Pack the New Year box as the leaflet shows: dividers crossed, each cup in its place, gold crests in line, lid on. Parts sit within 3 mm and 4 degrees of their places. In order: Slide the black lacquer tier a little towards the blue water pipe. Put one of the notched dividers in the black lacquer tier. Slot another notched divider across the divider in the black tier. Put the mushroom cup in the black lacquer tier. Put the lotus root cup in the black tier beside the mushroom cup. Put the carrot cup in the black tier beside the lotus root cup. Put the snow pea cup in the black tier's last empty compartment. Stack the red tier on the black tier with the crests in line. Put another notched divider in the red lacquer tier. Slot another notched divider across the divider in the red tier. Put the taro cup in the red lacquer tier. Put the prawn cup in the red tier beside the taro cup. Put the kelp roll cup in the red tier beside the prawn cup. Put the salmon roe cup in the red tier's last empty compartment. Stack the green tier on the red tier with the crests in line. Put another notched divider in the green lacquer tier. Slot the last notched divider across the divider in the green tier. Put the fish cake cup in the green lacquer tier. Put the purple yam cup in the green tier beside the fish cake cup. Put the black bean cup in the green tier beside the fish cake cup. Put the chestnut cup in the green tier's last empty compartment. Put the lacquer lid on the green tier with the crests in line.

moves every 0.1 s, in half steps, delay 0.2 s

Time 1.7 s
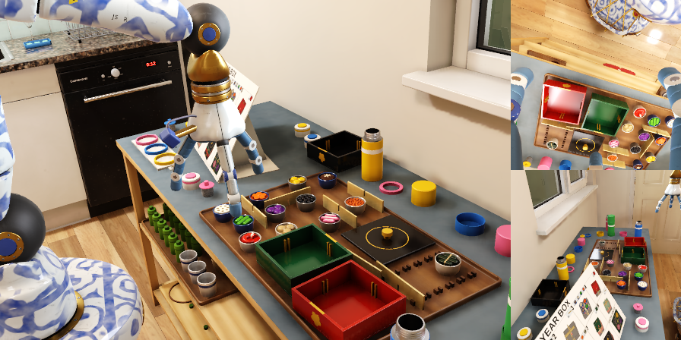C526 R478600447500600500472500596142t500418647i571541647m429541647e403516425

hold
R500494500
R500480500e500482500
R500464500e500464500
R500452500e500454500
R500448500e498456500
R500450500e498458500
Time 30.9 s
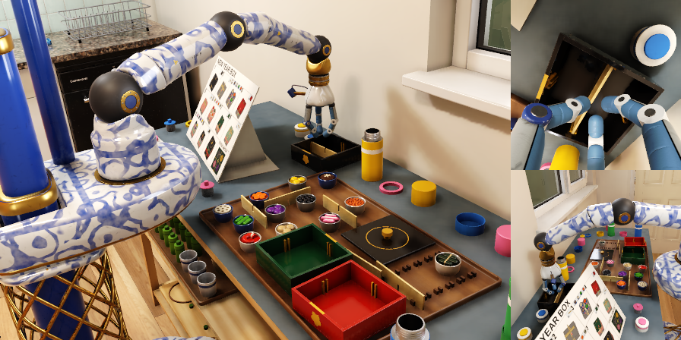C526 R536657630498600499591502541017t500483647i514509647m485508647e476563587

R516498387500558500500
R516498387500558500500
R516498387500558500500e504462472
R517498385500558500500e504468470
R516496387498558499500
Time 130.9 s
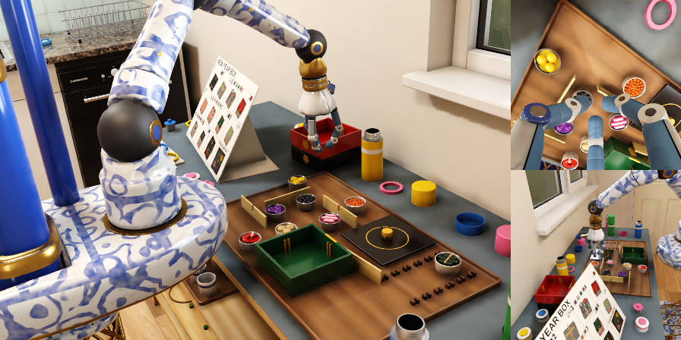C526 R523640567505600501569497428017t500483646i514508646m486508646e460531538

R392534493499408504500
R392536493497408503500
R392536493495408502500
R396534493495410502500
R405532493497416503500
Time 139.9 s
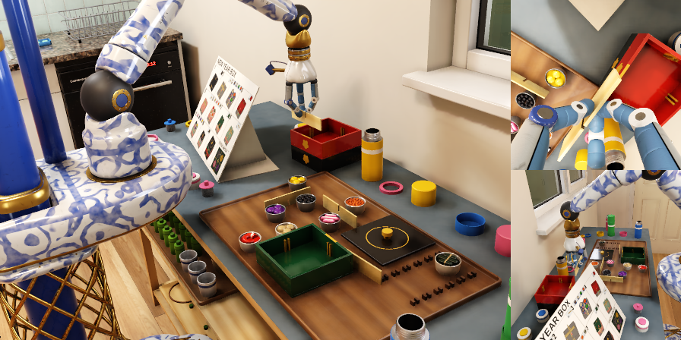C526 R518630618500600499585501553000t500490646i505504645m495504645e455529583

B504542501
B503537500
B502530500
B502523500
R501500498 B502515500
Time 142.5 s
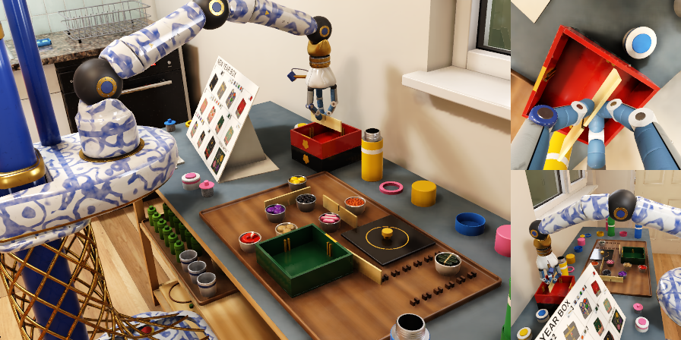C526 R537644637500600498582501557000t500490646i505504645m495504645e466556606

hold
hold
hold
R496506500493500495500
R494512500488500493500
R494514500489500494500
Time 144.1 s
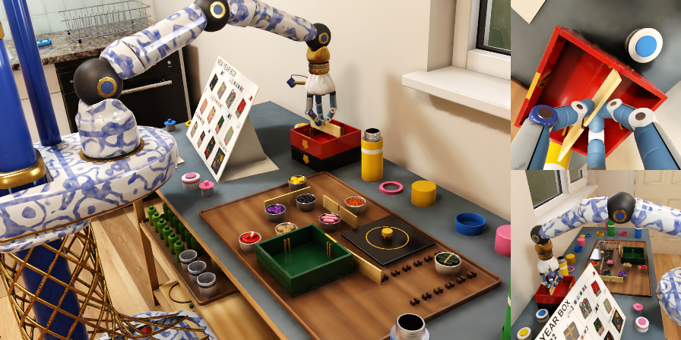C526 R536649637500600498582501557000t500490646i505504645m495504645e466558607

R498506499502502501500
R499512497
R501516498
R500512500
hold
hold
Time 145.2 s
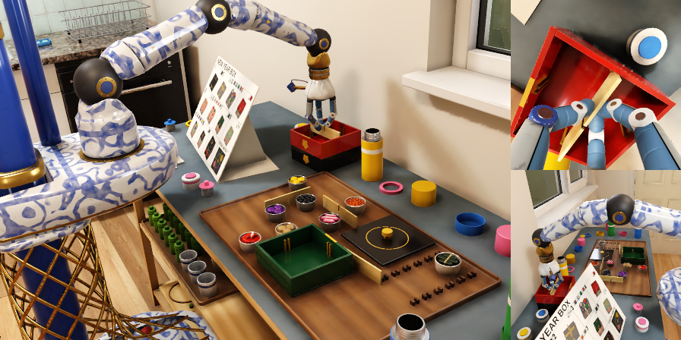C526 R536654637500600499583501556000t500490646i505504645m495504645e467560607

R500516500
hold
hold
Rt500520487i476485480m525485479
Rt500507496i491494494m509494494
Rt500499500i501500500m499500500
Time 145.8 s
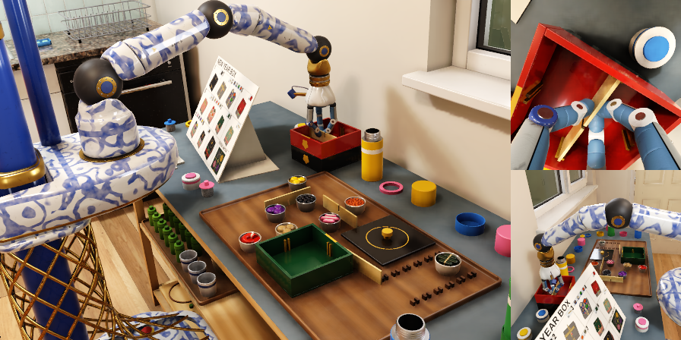C526 R536657637500600499583501556000t500490646i505504645m495504645e468562607

Rt500499500i501501500m499501500
Rt500499500i501501500m499501500
Rt500499499i501501499m499501499
Rt500497499i502501499m498501499
hold
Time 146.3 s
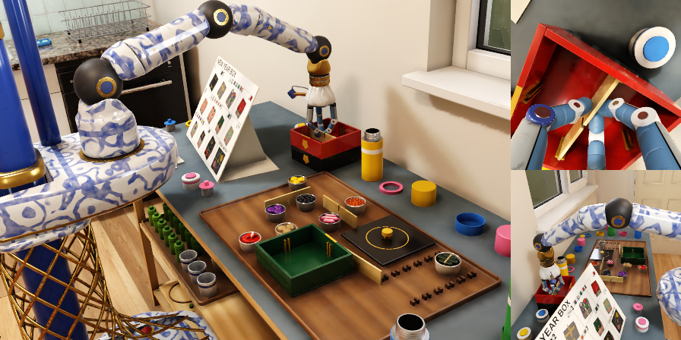C526 R536657637500600499583501556005t500487646i507506646m492505646e468562607

Ri503501500m497502500
Rt500500501i504501501m496502501
Ri504501501m496501501
R500492500t500500501i503501501m497501501
R500480500i502501501
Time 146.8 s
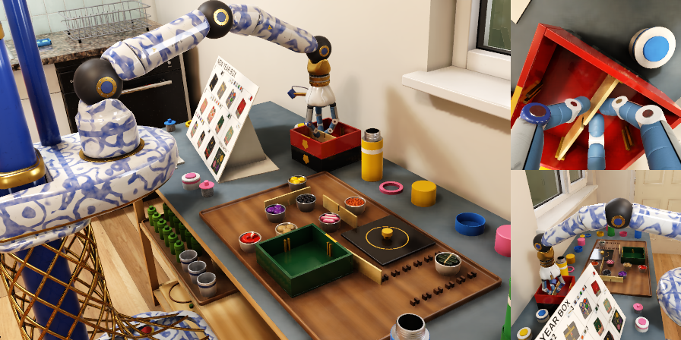C526 R536657637500600499583501556013t500485646i512507645m488507646e468562607

R497464501
R497452503i501500501
R495450509
R491454514
R494470511
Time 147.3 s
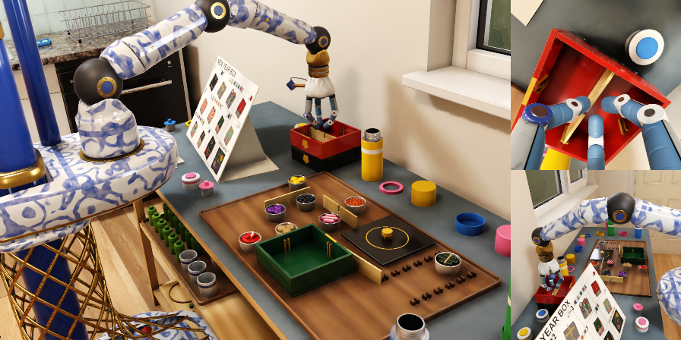C526 R536648638500600499583501556015t500484647i513508647m487508646e466557607

R496488505
hold
R500500500
R500500496500498500500t500499500i501501500m499501500
R498500471500488500500
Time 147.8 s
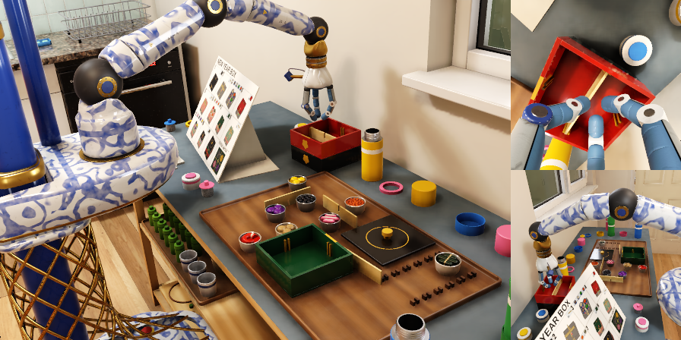C526 R535644639500600499583501556015t500484647i514508647m487508646e465555607

R496498443500476500500
R491498416500464500500m499500500
R486500399500456500500
R481500395499452502500
R476500393499450502500e493448449
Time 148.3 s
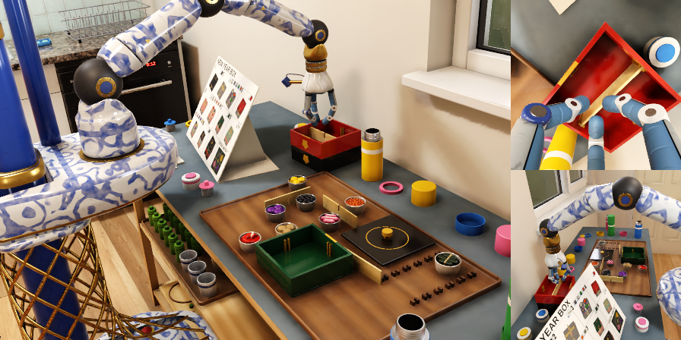C526 R532645620501600499564500577018t500483647i515509647m485509646e464544599

R470504397499450502500e490452447
R464506397498448499500
R458510401497448501500
R452512405499450502500
R447516408499450502500
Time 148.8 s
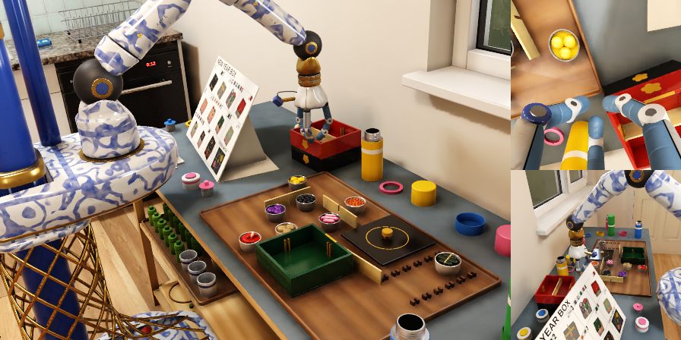C526 R524646596501600499527500596018t500483647i515509647m485509646e462531584

R442518408499450502500
R438518415499450502500
R434520418499450502500
R429520420499452502500
R431520427499456502500
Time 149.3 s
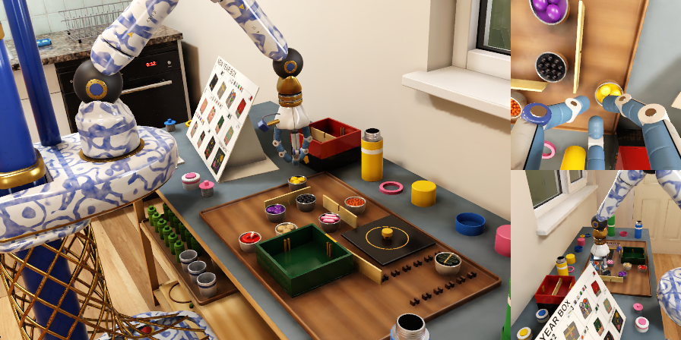C526 R509651573501600500482500598018t500483647i515509647m485509646e459524568

R438516443499462502500
R453510459499472502500
R474506478499484502500
R490502492
hold
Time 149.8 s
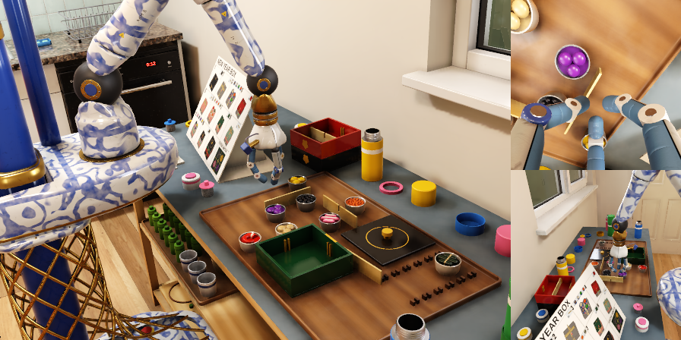C526 R495654560500600500453500588018t500483647i515509647m485509646e455520558

hold
R513518505500502500500
R523536508
R524546509
R518544509
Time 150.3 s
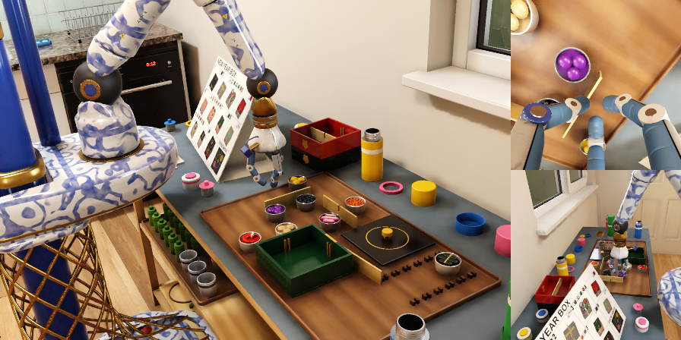C526 R498659561499600500454500589018t500483647i515509647m485509646e459523558

R509542505
R504538501
R501528498
R498518499
R500510500
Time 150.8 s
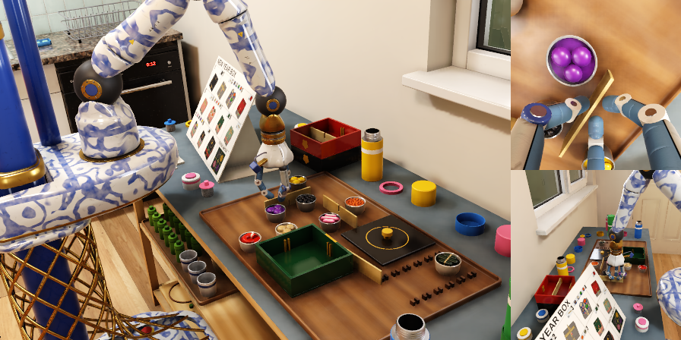C526 R500668562499600500454500589018t500483647i515509647m485509646e466531559

hold
hold
Rt500503500i497498500m502499500
Rt500505500i495497500m504498500
Rt500505500
Rt500505500i495497500m504497500
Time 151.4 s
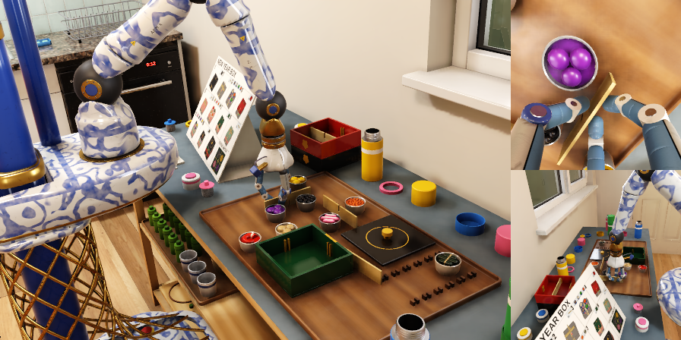C526 R500670562500600500454500589015t500485647i513508647m486508647e467532559

Rt500505500i495497500m504497500
Rt500500499i499499500m504497500
Rt500499499i500499499m505497499
Rm506496499
Rt500507497i492495495m506496496
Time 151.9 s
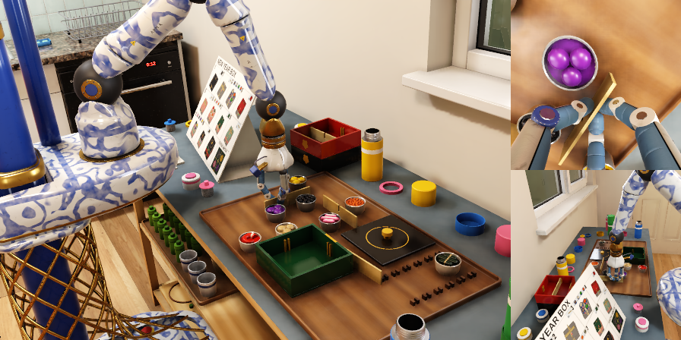C526 R500670562500600500454500589006t500488647i509506648m491506647e467532559

Rt500518491i479487486m518489487
Rt500527483i469482474m527483475
Rt500529480i468480469m530481470
Rt500527481i469481470m531481469
Rm531482470
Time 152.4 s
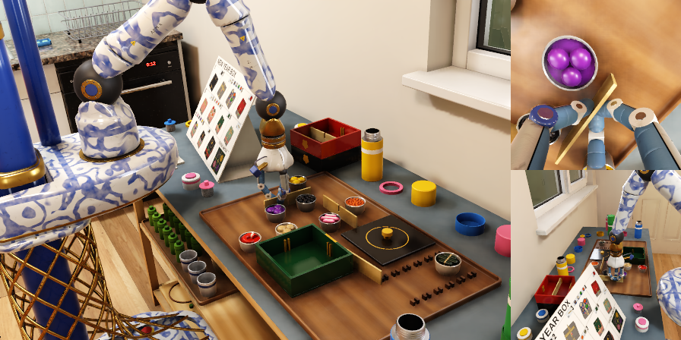C526 R500670562500600500454500589000t500490646i505504645m495504646e467532559

R500498500
R500492500
R500482500
R498470499
R498460499
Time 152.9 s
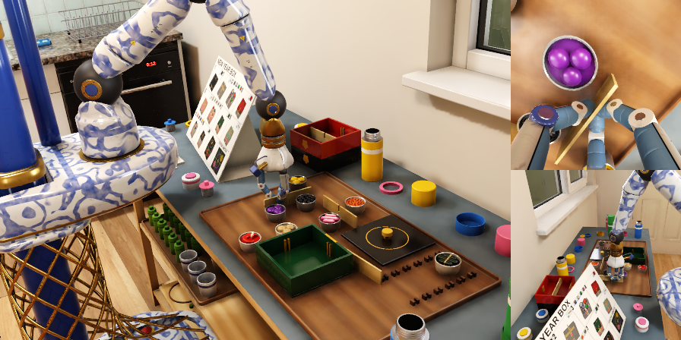C526 R500668562500600500454500589000t500490646i504504645m495504646e466531559

R500456500
R500458500e475472505
R500474500
hold
hold
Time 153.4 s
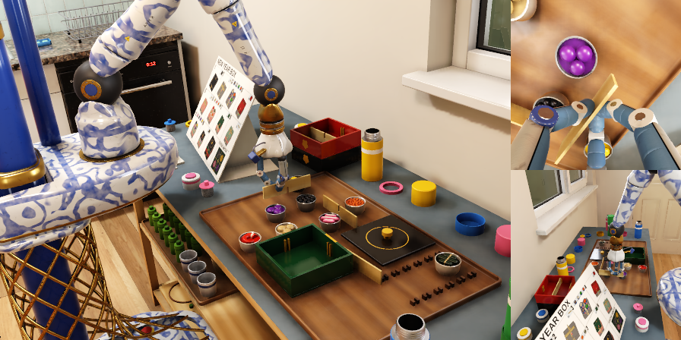C526 R499658562500600500454500589000t500490646i504504645m495504646e460524560

hold
hold
R512486524
R524472550500498500500
R533460572501496498500
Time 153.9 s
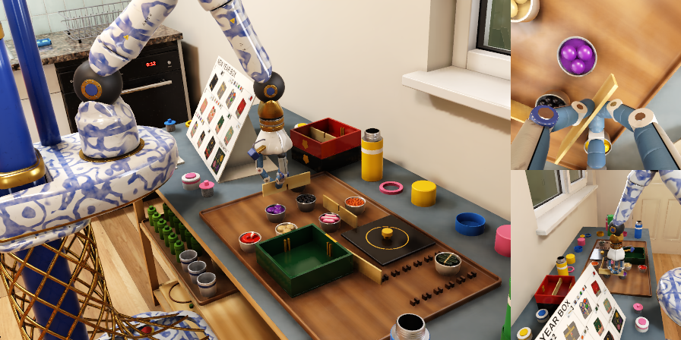C526 R500657563500600500454500589000t500490646i504504645m495504646e460524560

R538456580501496498500
R541452584500496500500
R541454586500494500500
R540458587
R542466588501496498500
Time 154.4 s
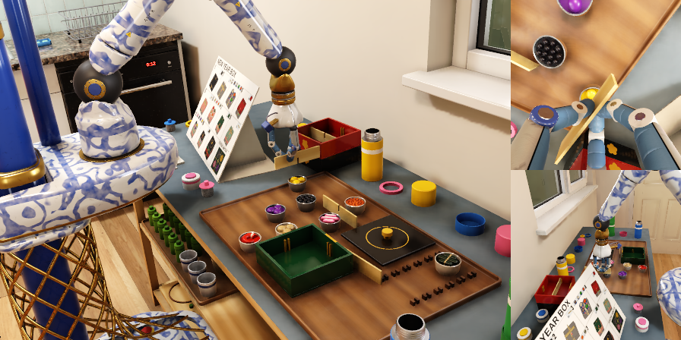C526 R510646584500600500451500587000t500490646i504504645m495504646e457523570

R545478591501494498500
R546488594501494498500
R546494596501496498500
R544496593501496498500
R545502591501494498500
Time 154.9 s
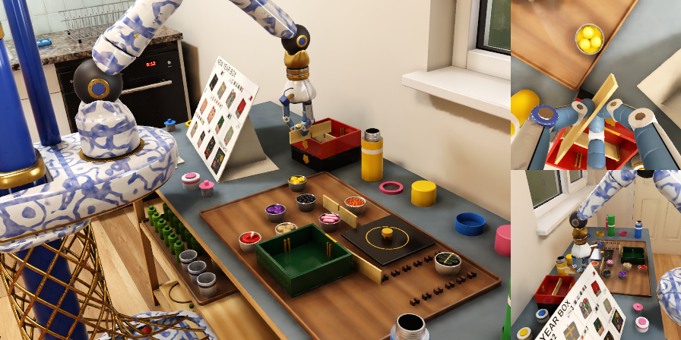C526 R522641608501600500447501585000t500490646i504504645m495504646e461529581

R544508589501494498500
R537516578
R526520557501498498500
R513514528
R505504510
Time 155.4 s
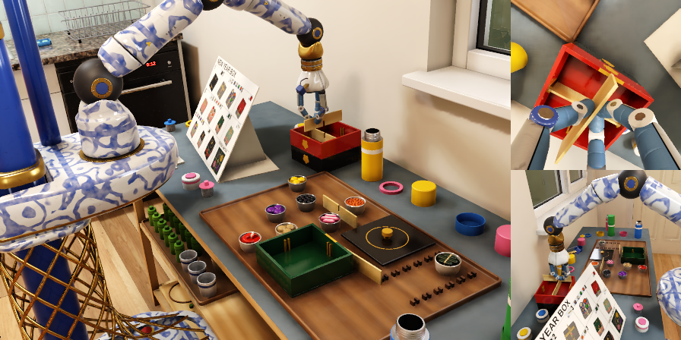C526 R532643629501600499444501583000t500490646i504504645m495504646e468544593

hold
hold
R501504498503500497500
R500506496507498494500
R500506496509498493500
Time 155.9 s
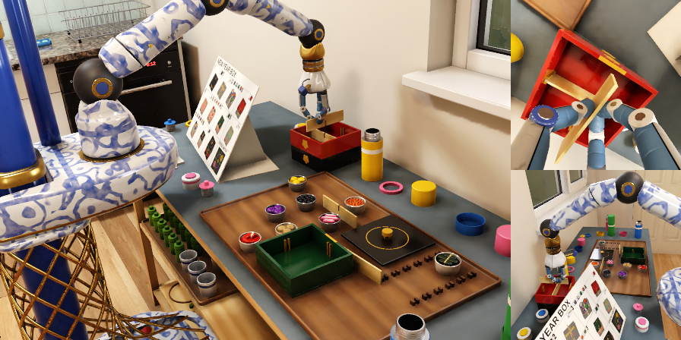C526 R532645630503600501444501583000t500490646i504504645m495504646e468545593

R500506496507500492500
R501510498504500495500
R499512497
R495512496
R493506495499500502500
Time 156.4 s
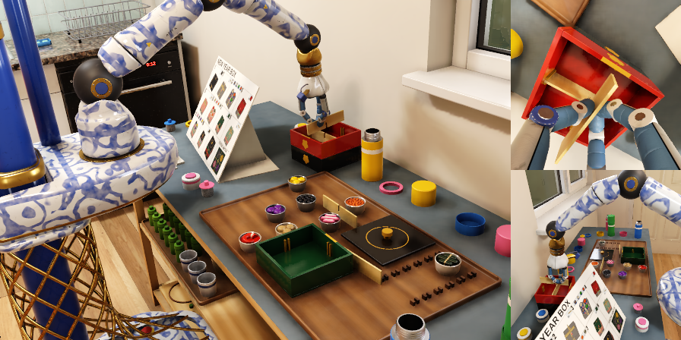C526 R532647629507600505443500582000t500490646i504504645m495504646e468542591

R496504499495500507500
R504506501491500512500
hold
R502502501499500504500
R498500499
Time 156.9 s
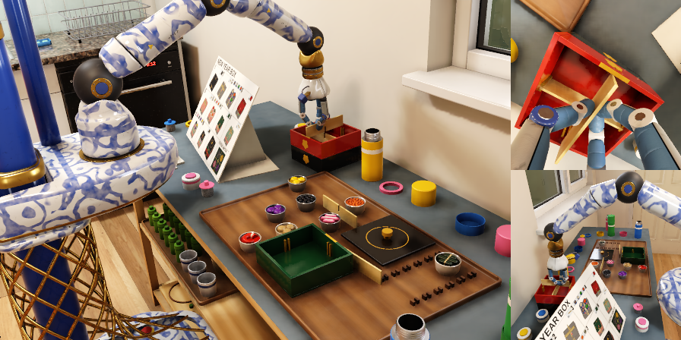C526 R532649629502600501443500582000t500490646i504504645m495504646e469546592

hold
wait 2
R500500500
R499504502498500499500
R499512502
R500516500
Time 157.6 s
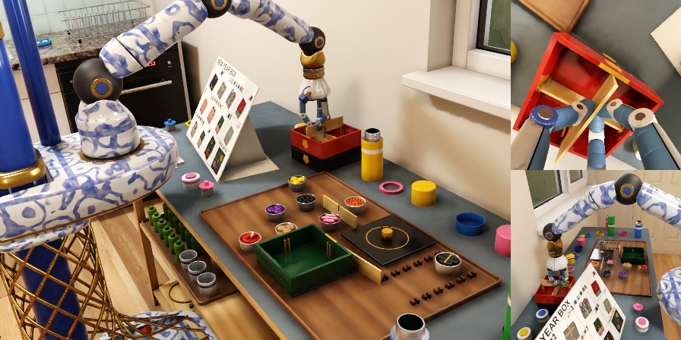C526 R532649629501600501443500582000t500490646i504504645m495504646e469547593

R501512498
hold
hold
hold
R500508500
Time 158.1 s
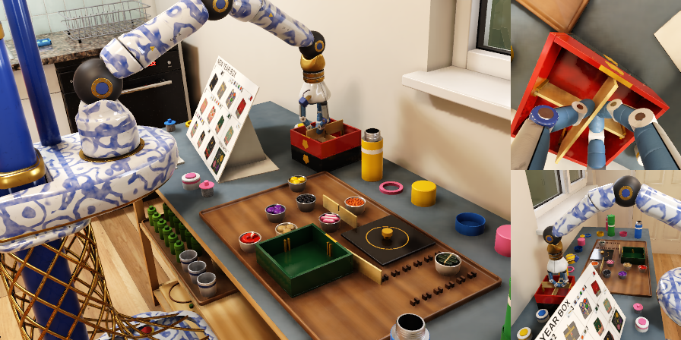C526 R532651629501600501443500582000t500491646i504504645m495504646e470548593

R500516500
R500520500
R500518500
R500510500
hold
R500500500
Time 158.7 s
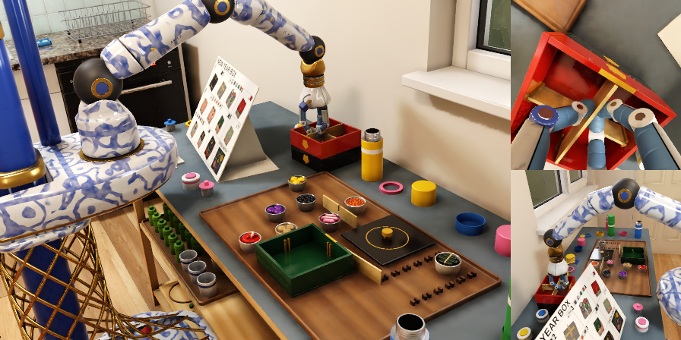C526 R532655629501600501443500582000t500491646i504504645m495504646e471550594

hold
Rt500521487i476484479m525485479
Rt500507496i491494494m509494494
Rt500499500i501500500m499500500
Rt500499500i501501500m499501500
Rt500499500i501501500m499501500
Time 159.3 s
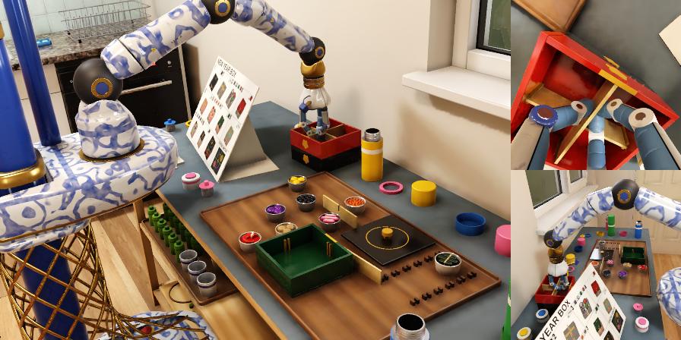C526 R532656629502600501443500582002t500489646i505505646m494504646e471550594

Rt500499499i501501499m499501499
Rt500497499i503501499m498501499
Rt500497499
Rt500498500i503501500m497501500
Rt500500501i504501501m496502501
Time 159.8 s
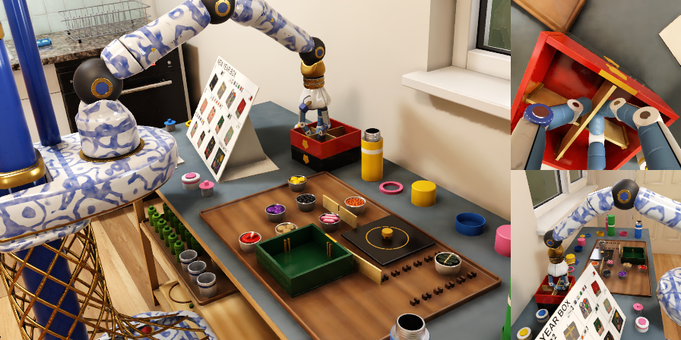C526 R532656629502600501443500582009t500485645i509507645m491506645e471550594

R500498500t500500501
R500492500i503501502m497501501
R500482500i502501501
R498466499
R498454499i501500500
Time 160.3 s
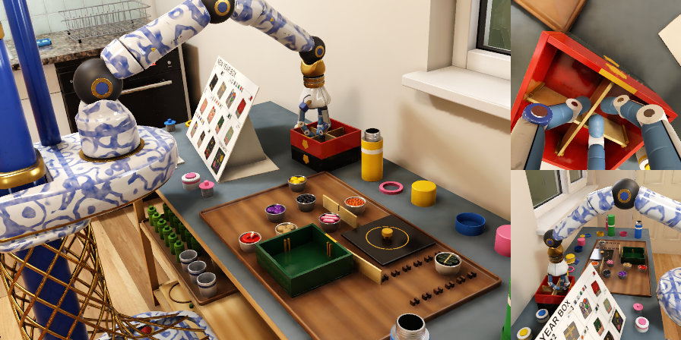C526 R532654629502600501443500582015t500484646i513508646m487508646e471549593

R500448500
R500452500
R500470500
R500488500
hold
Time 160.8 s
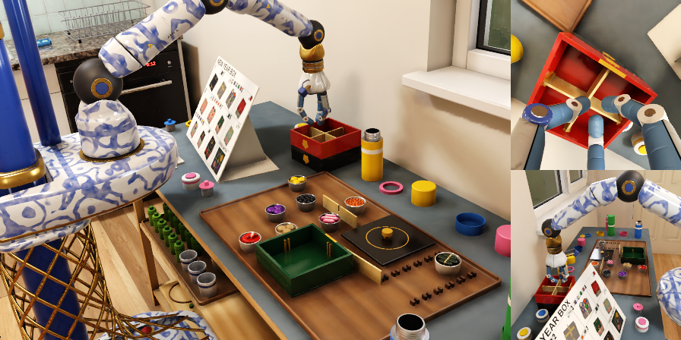C526 R532643629502600501443500582015t500484646i514508647m487508647e468544592

R500500500
R498500495500502500500t500497500i503501500m497502500
R490500469500508500500t500491500i508504500m492504500e493482491
R482502438500516500500t500486500i512507500m488507500e489466477
R476504410500524500500t500485500i513508500m487508500e486456463
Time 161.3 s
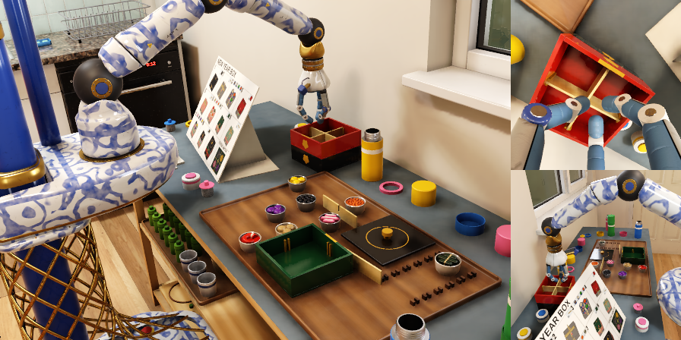C526 R531643625502600501446500584026t500478646i518510646m482510646e467542591

R472508396500528500500e486456457
R471512393501528503500e486462457
R470514391499528502500m498501500e489468455
R471516389499530502500e489472455
R470516391499530502500
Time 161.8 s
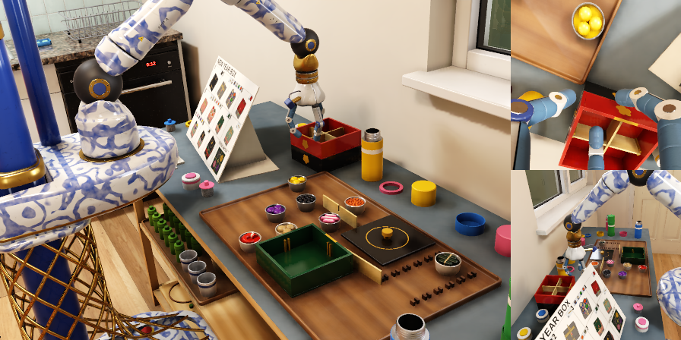C526 R524645601501600501466500594051t500466646i529517646m471517647e463531580

R470516391499530502500
R470518391500530500500
R470518391500528500500
R470518391499528502500
R471518393499528502500
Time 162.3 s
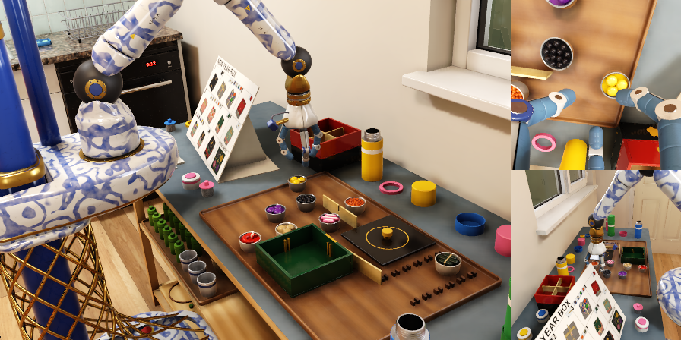C526 R516650569501600501495499600052t500466646i529517646m471517647e462526568

R469520393499530502500
R469520393499530502500
R470522391500530500500
R471522393498528499500
R471520395497528501500
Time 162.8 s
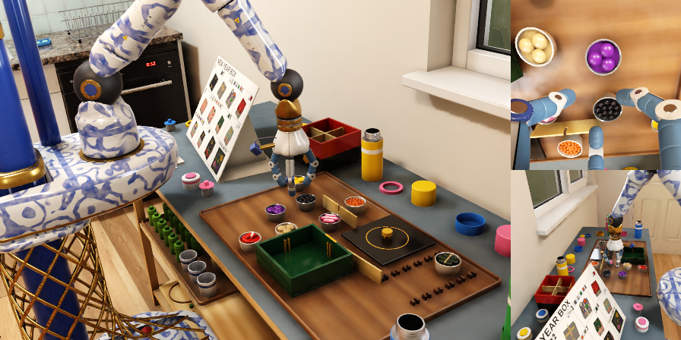C526 R509655544500600501520499598052t500466646i529517646m471517647e462527553

R475516412499524502500
R481514431500518500500
R489508462
hold
hold
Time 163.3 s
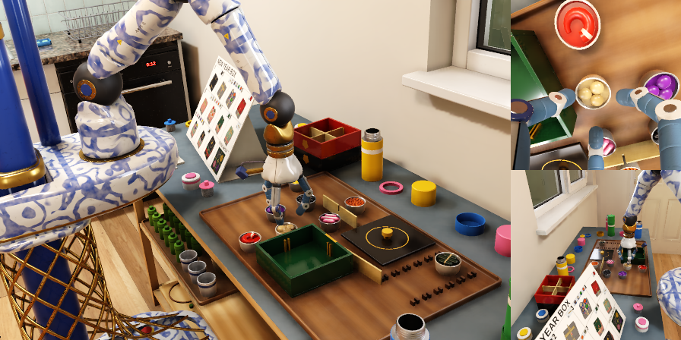C526 R503660523500600501537499593052t500466646i529517646m471517647e461529542

hold
R503520503500502500500
R504538506
R504538506
R501526503
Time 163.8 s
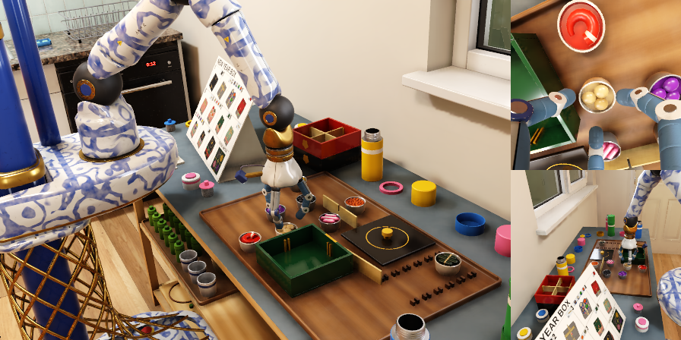C526 R503663524500600500538500593052t500466646i529517646m471517647e464532542

R500514500
hold
hold
Rt500502500i498499500m502498500
Rt500508500i493496500m507496500
Rt500512500i490494500m510494500
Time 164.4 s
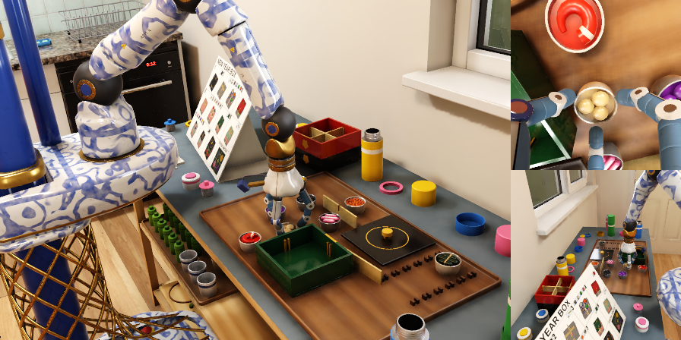C526 R504667524500600500538500593051t500466646i529517646m471517647e465534541

Rt500506500i493496500m510494500
Rt500502498i497497498m503498498
R499502502499500502500t500504497i493496496m506496496
Rt500509498i489494496m510494496
R498502499t500509499i490494497m510494497
